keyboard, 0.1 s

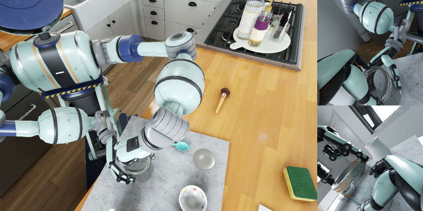R -108 576 205, 92 24 -31, -32 0 -95, 77, tips 15 1 124, 21 92 126, 4 93 125, -13 91 121. L -101 508 203, 0 100 0, 100 0 8, 58, tips 15 4 124, 14 -94 127, 7 -45 63, -11 -43 56. Camera 1550, -5 78 62, 100 6 0

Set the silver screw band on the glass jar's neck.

R> x15 L> d1 q1 x12 thumb 0 5 -1 index 0 -4 -1
